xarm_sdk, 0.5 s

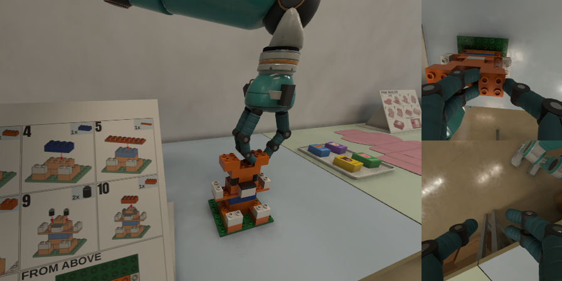R 332 -238 216, -1 0 -100, -52 86 1, 34, tips 0 -26 145, 12 25 147, -12 24 146. L 426 176 156, -4 4 -100, 87 -49 -5, 25, tips 0 21 145, 12 -21 146, -12 -21 146. Base. Head 45 23. Camera 174 65 292, 65 65 -39, 70 -71 0
right.set_servo_cartesian([332.4, -237.6, 215.8, 179.7, -0.7, -149.0])
right.set_gripper_position(226)
right.move_thumb(0.0, -26.2, 145.4)
right.move_index(11.5, 24.8, 146.9)
right.move_middle(-11.5, 24.1, 146.1)
left.set_servo_cartesian([426.0, 175.6, 156.2, -177.0, -0.7, 60.5])
left.set_gripper_position(167)
left.move_thumb(0.0, 20.9, 144.8)
left.move_index(11.5, -20.8, 146.4)
left.move_middle(-11.5, -21.1, 146.1)
base.move(0.0, 0.0, 0.0)
head.move(44.7, 22.9)

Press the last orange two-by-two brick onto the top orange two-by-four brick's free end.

right.set_servo_cartesian([332.6, -237.3, 215.6, 179.7, -0.7, -149.0])
right.set_gripper_position(228)
right.move_thumb(0.0, -26.7, 145.1)
right.move_index(11.5, 24.9, 146.8)
right.move_middle(-11.5, 23.6, 146.4)
left.set_servo_cartesian([425.3, 176.2, 155.9, -177.0, -0.7, 60.5])
left.set_gripper_position(193)
left.move_thumb(0.0, 23.7, 144.9)
left.move_index(11.5, -23.1, 146.3)
left.move_middle(-11.5, -23.2, 146.1)
head.move(44.6, 22.9)
